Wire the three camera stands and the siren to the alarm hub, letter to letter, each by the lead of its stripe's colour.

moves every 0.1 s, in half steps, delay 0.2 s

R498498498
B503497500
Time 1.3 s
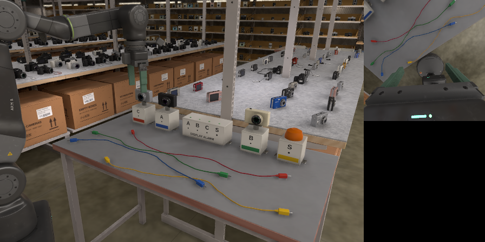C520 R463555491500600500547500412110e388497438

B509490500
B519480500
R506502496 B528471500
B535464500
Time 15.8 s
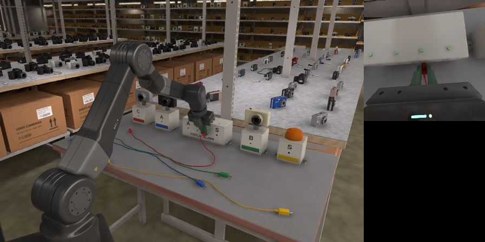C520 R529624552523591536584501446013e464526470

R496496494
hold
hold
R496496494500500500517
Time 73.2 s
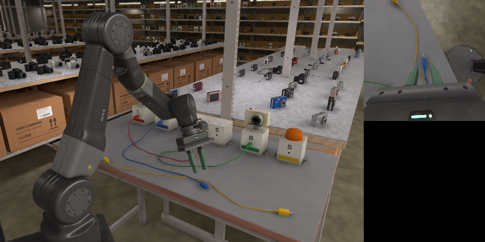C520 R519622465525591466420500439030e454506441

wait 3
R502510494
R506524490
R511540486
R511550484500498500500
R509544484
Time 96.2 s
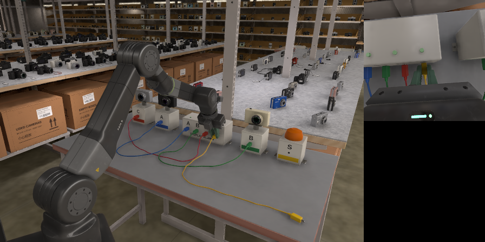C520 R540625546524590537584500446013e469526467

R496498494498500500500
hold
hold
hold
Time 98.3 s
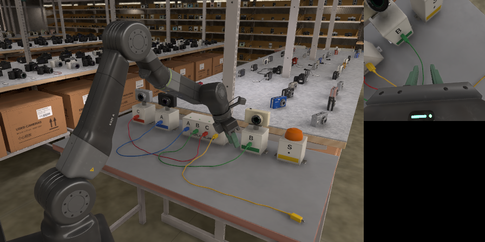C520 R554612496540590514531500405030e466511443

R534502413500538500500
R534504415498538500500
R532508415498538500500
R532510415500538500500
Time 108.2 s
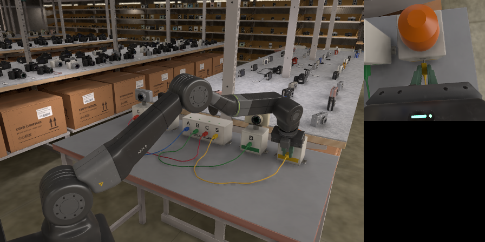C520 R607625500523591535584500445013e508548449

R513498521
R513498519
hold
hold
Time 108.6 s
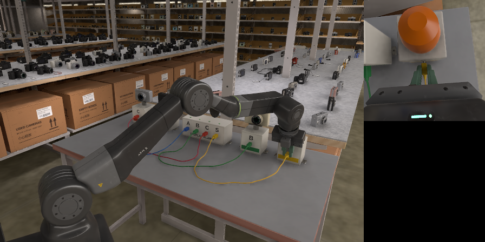C520 R607625501522591535584501446013e509551450

hold
hold
R513498519506502494500
R515498521
R515498521506500492500
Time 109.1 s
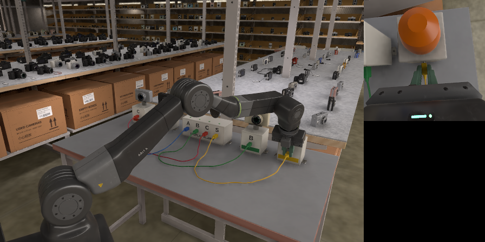C520 R607625501522591535584501446013e509551450

hold
hold
R507498512504502494500
R504498504502502496500
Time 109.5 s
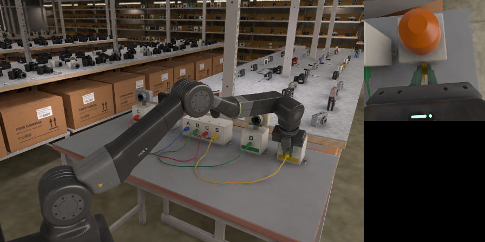C520 R608625501522591535584501446013e510552451

R500498500
R498498496
R496498496500500500500
hold
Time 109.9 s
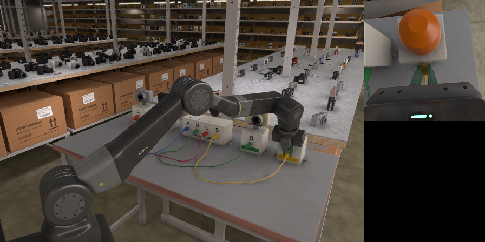C520 R608625501523591536584500446013e509550450

hold
R496498498500500500517
hold
hold
hold
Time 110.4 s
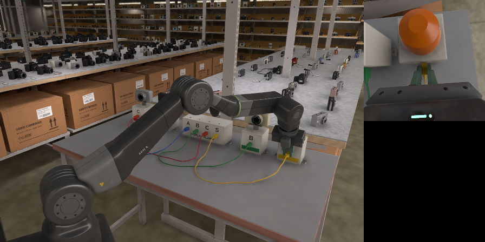C520 R608625501523590536584500446013e509549450

hold
hold
hold
R492488490
R487478479
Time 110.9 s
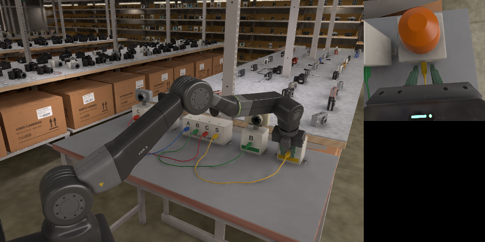C520 R607625501523591536584500445030e508549450

R475460467
R460450460
R435452481
R415470514
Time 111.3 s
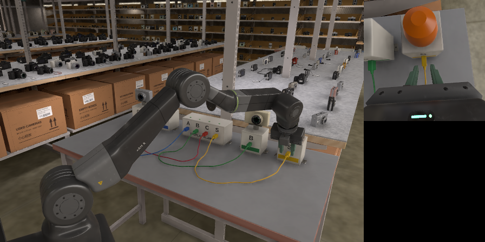C520 R604619496523591536584500445030e506543447

R408486542
R409494554
R409498558
R409498556
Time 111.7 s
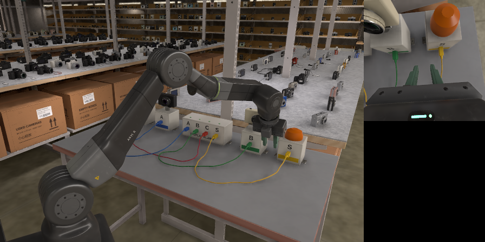C520 R586614500523590536584500445030e493528445

R409498556
R409498556
R411498558
R411498558
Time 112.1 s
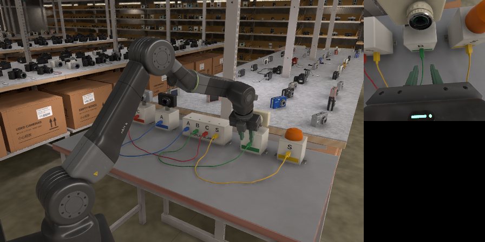C520 R566614513523591536584500445030e481521449

R409500556
R409498556
R411498556
R411498556
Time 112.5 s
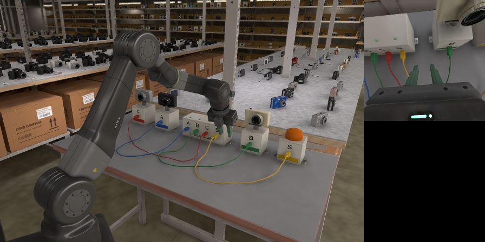C520 R546614526523591535584500445030e470517453

R417502558
R431508561
R467520557
R504530550
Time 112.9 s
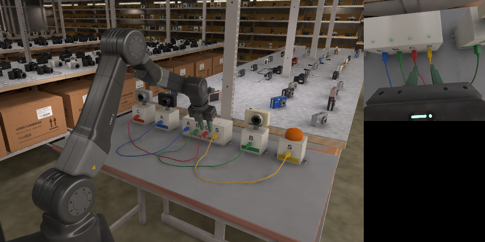C520 R528614540523591535584500445030e460516458

R518534537
R517532527
R511524517
R508518508
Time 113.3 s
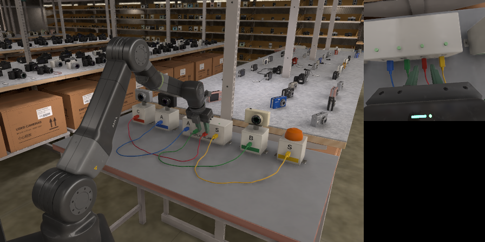C520 R528621550523591535584500445030e461522467

R504508502
hold
hold
R498498498500500498470
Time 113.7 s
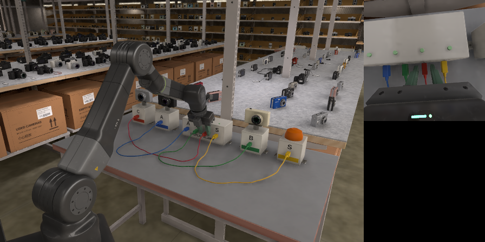C520 R529625553523591536584500446030e463526470

hold
hold
hold
R500498498
hold
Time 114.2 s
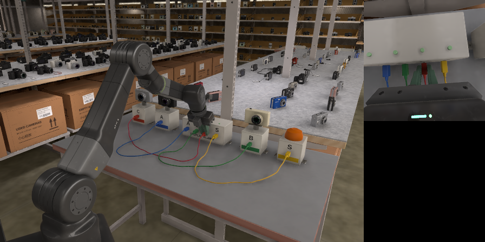C520 R529625553524590535584499446014e463526470

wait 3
R504498504502502500500
R508498508504502500500
R511498515504500498500
R513498519506500496500
R515498521
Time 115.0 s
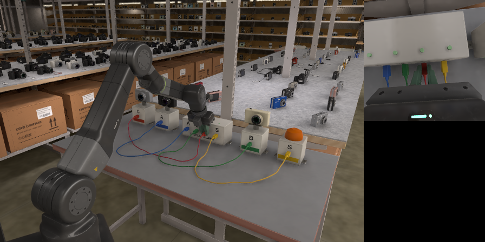C520 R529625553523591535584500445013e464527470

hold
hold
R517498523
R519498525508500494500
hold
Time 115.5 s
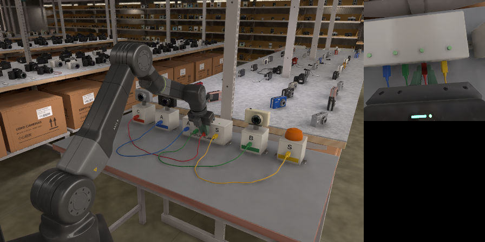C520 R529625553523591535584500445013e464527471

R517498525
hold
hold
R511498517506500494500
R506498508504500496500
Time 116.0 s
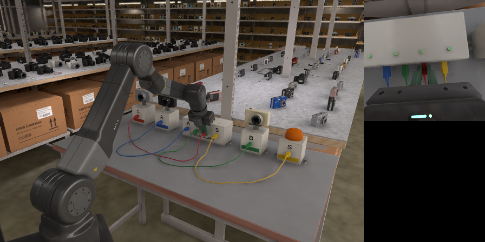C520 R529625553522591535584500445013e464528471

R502498502
R500498498502500498500
R498498498
hold
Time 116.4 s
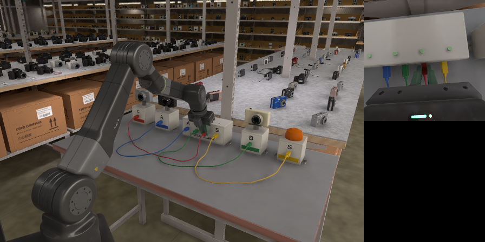C520 R529625553523591535584500445013e464527470

hold
R498498498502500500517
hold
hold
hold
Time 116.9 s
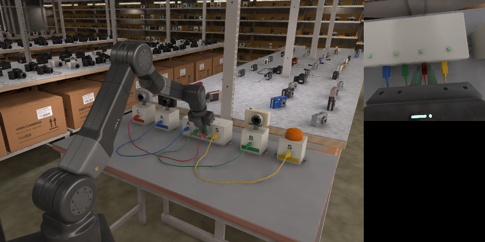C520 R529625553523591536584500445013e463526470

hold
hold
hold
hold
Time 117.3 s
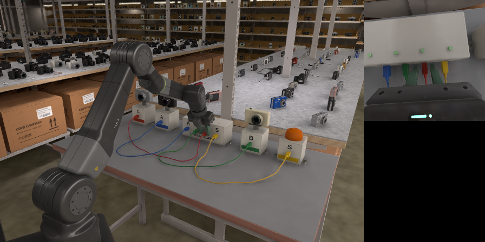C520 R529625553523590536584500445030e463526470

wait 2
R500496496
hold
R500498496
hold
R500498498
R500496498
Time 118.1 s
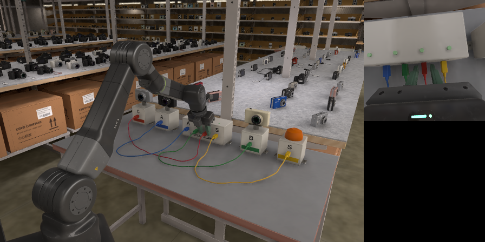C520 R529625552523590536584500445030e463526470

R496486492
R493474484
R497458470
R508450460
R536472456
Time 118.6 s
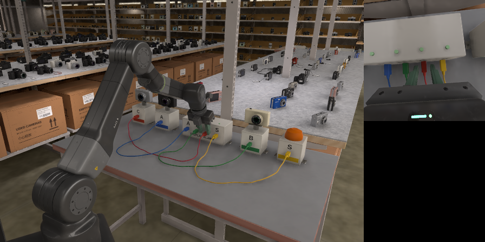C520 R529622551523590536584500445030e462524468

R560504461
R551530484
R526538509
R511534517
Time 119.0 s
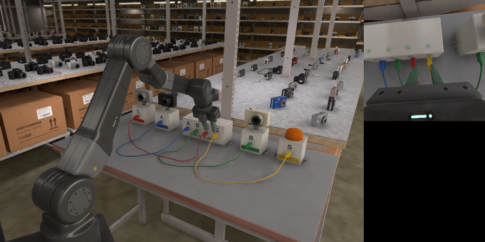C520 R536617543523590536584500445030e465521463

R506522510
R502508504
hold
hold
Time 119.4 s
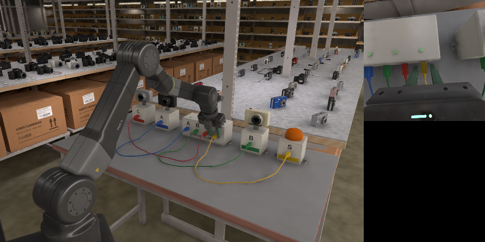C520 R540624545523590536584500445030e469526467

R500498496500500500470
hold
hold
R498498498
hold
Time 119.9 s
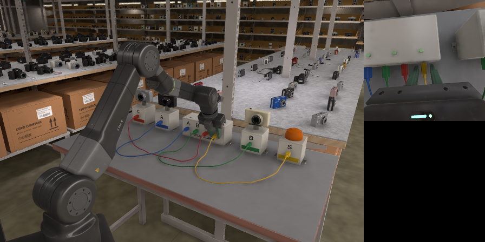C520 R540625545523590536584500445018e469527467

hold
R506498506502500498500
R509498514
R513498521504500496500
R517498525
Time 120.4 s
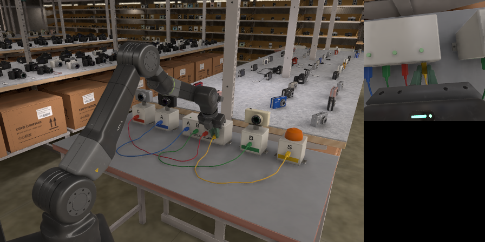C520 R540625545523591536584500445013e469527467

R517498525508500494500
hold
hold
R511498515506500496500
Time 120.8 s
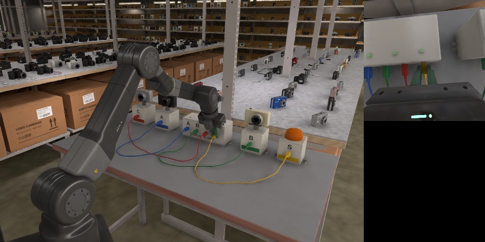C520 R540625545522591535584500445013e470528468

R506498506
R502500502504500496500
R498500498502500498500
R498500498
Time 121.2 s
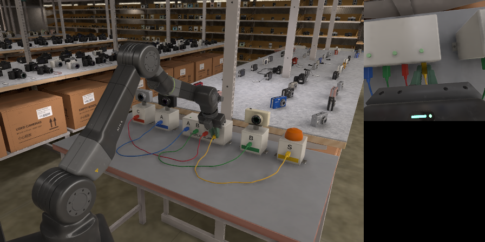C520 R540625545523591535584500445013e470527468

hold
hold
R500498498500500500517
hold
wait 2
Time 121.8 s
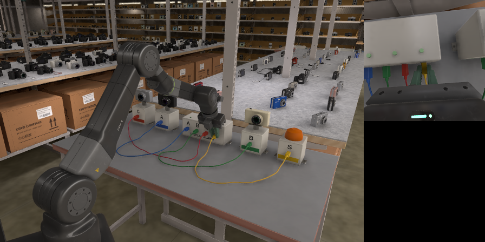C520 R540625545523591535583500445013e469527467

R498498496
hold
R496492494
R494482490
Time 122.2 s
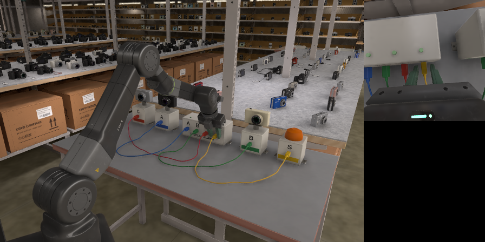C520 R540625545523591535583500445030e469527467

R489464477
R484444461
R504446448
R547466440
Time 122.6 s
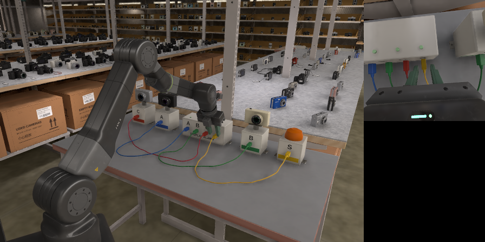C520 R538620542523591535583500445030e467524464

R579488437
R589496440
R587498440
R587498440
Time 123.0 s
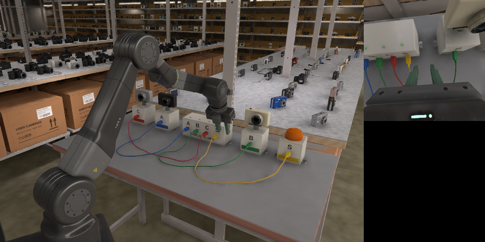C520 R550613529523591535583500445030e470519457

R578508453
R563528479
R542538504
R525540517
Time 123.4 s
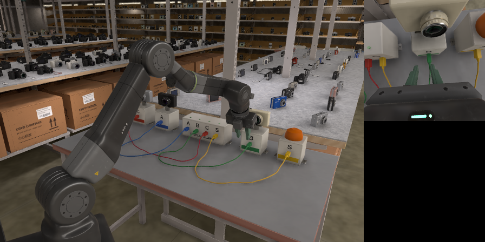C520 R568615519523591536583500445030e480523453

R513532519
R507524514
R504514508
hold
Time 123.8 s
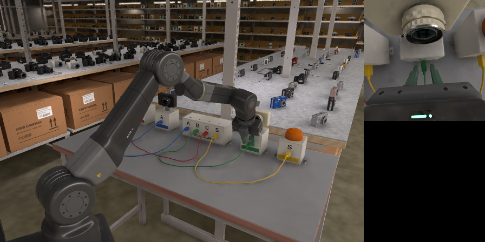C520 R574623522523591535583500445030e487531457

hold
R498498498502500500470
hold
R500498498
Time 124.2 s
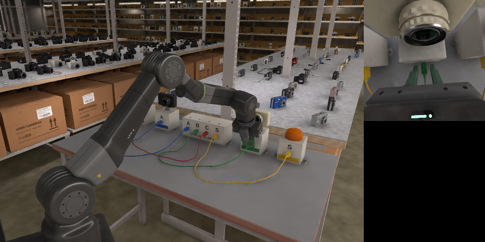C520 R574625523523591536583500445030e488533458

hold
hold
hold
hold
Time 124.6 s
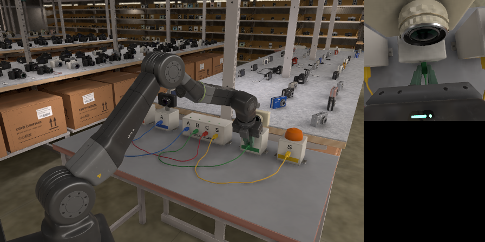C520 R574625523523590536583501445014e488533458

hold
R506498506500500498500
R509498514502500496500
R515498521504500496500
R517498525506500494500
R519498525
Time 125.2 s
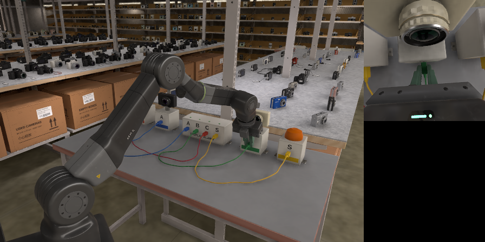C520 R574625523523591535584501445013e488533459

hold
hold
hold
R511498515506502494500
R506498508504502496500
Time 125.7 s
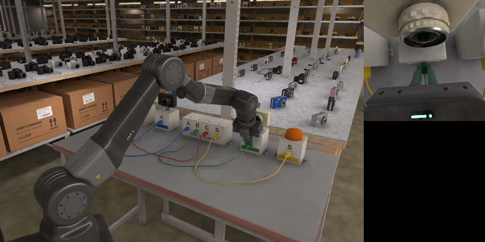C520 R574625523522591535584501445013e489534459

R502498502
R498498498502500498500
R498498498
R498498498
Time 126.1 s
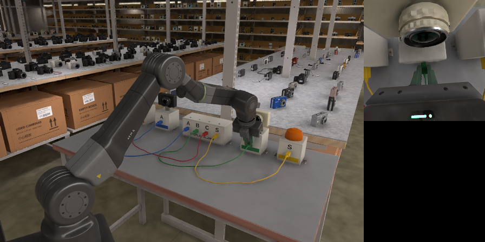C520 R574625523523591535583501445013e488533459

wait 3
R498498496500500500517
hold
R498498496
hold
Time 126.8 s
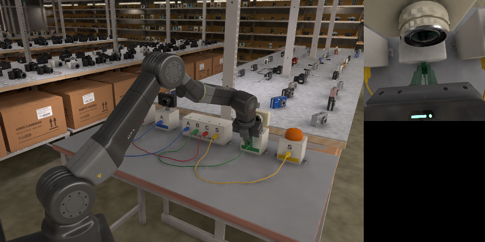C520 R574625523523590536583500445013e488533458

hold
hold
R498496498
R496490494
